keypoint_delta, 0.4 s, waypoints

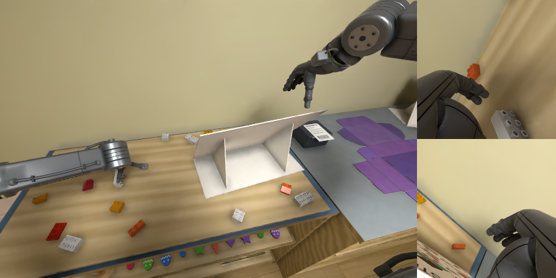R 250 227 428, 0 100 0, -20 0 98, 81, tips 13 -10 103, 18 89 104, 3 90 105, -11 90 102, -24 88 86. L -322 489 364, -37 92 -10, 26 1 -96, 78, tips 12 6 105, 20 -85 105, 6 -84 105, -8 -34 56, -18 -33 50. Base. Head -12 43. Camera 562, 0 68 73, 100 0 0

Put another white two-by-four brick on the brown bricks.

R500500500500500500500501500 L483538496497499503499500494t500500500i500500500m500500500r500500499l500501499
